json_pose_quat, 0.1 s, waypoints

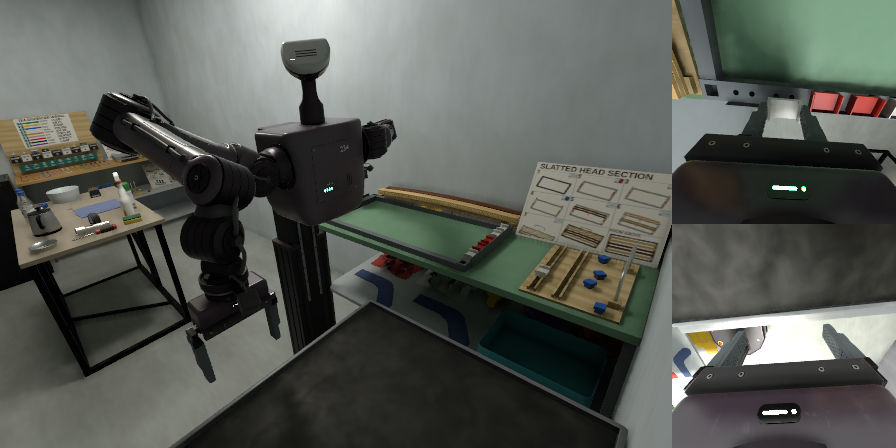R 381 -475 1044, 0 0 -100, 0 -100 0, 110. L -356 578 871, 0 1 -100, 0 -100 -1, 46. Base. Camera 811 -625 1441, -69 60 -40, 69 72 -9
{"right": {"position": [0.381, -0.475, 1.044], "rotation": [0.001, -1.000, 0.000, -0.002], "gripper": 0.110}, "left": {"position": [-0.356, 0.578, 0.871], "rotation": [0.003, -1.000, 0.000, -0.001], "gripper": 0.046}, "base": [0.000, 0.000, 0.000]}

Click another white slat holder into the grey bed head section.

{"right": {"position": [0.389, -0.475, 1.041], "rotation": [0.001, -1.000, 0.000, 0.001]}, "left": {"position": [-0.350, 0.578, 0.873], "rotation": [0.000, -1.000, 0.001, 0.006], "gripper": 0.036}, "base": [0.003, 0.000, 0.000]}
